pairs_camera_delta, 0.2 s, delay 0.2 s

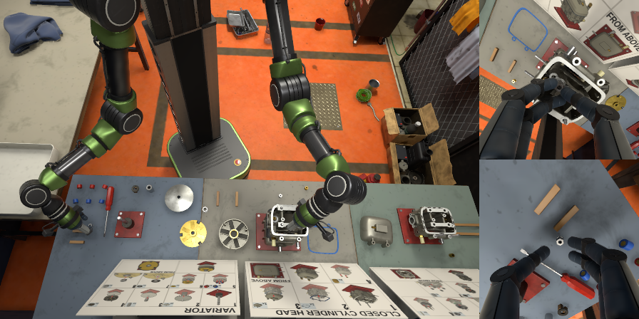R -564 236 997, -4 41 91, -74 -63 25, 25, tips 0 -22 145, 12 20 147, -12 20 147. L 181 192 833, -4 41 91, -85 47 -24, 0, tips 0 10 144, 12 -11 147, -12 4 141. Base. Camera 1080, 4 -41 -91

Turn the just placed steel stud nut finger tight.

R: position x=+0 y=+0 z=+0 rotation rx=-0.1 ry=+0.0 rz=+0.0 grip=+1 thumb thumb_x=+0 thumb_y=+0 thumb_z=+1 index index_x=+0 index_y=+0 index_z=+0 middle middle_x=+0 middle_y=+0 middle_z=+0 | L: position x=+1 y=+0 z=-1 rotation rx=-0.1 ry=+0.0 rz=+0.1 grip=+3 thumb thumb_x=+0 thumb_y=+4 thumb_z=+1 index index_x=+0 index_y=-4 index_z=+0 middle middle_x=+0 middle_y=-4 middle_z=+0 | base forward=+0 left=+0 turn_left=+0.0
